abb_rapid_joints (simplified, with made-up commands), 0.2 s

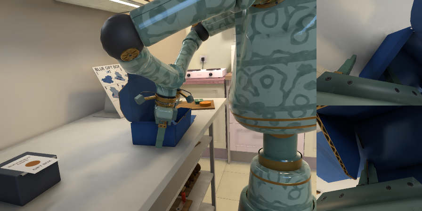R joints 85 26 -125 102 67 -64 113, 437 -127 878, 30 1 -95, -3 100 0, 2. L joints 74 28 -113 113 70 -85 -29, 371 107 890, 25 2 -97, 45 -89 10, 73. Torso joints 431. Base. Camera 33 823 1173, 41 -89 -21, -91 -40 -8
T_ROB_R: MoveAbsJ [84.5,25.6,-125.0,101.7,67.2,-63.6,112.6], v10, fine, tool0;
T_ROB_R: g_MoveTo 2.0;
T_ROB_L: MoveAbsJ [74.4,28.3,-112.9,112.6,69.8,-85.2,-29.1], v10, fine, tool0;
T_ROB_L: g_MoveTo 73.3;
Set_torso [431.2];
Set_base [0.0,0.0,0.0];

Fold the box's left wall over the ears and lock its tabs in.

T_ROB_R: MoveAbsJ [83.4,25.1,-125.3,100.3,66.1,-62.9,112.4], v30, fine, tool0;
T_ROB_R: g_MoveTo 0.0;
T_ROB_L: MoveAbsJ [75.3,27.8,-114.0,112.1,67.1,-84.4,-36.7], v50, fine, tool0;
T_ROB_L: g_MoveTo 64.3;
Set_base [0.0,-0.1,0.0];
